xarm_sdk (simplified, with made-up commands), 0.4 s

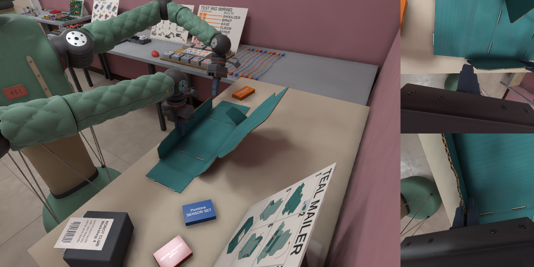R 618 335 38, -1 0 -100, 98 21 -1, 3. L 552 606 65, 20 -44 -88, 16 -87 47, 0. Base. Camera 1189 -93 586, -57 53 -62, 71 70 -6
right.set_servo_cartesian([617.7, 334.9, 38.0, -179.5, -0.3, 102.3])
right.set_gripper_position(21)
left.set_servo_cartesian([552.4, 605.6, 64.6, 152.0, -5.8, 13.5])
left.set_gripper_position(0)
base.move(0.0, 0.0, 0.0)

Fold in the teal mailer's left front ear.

right.set_servo_cartesian([617.9, 334.6, 35.1, -179.3, 0.1, 102.3])
right.set_gripper_position(0)
left.set_servo_cartesian([540.6, 551.4, 41.5, 145.3, -0.4, 12.3])
base.move(0.0, 0.1, 0.0)
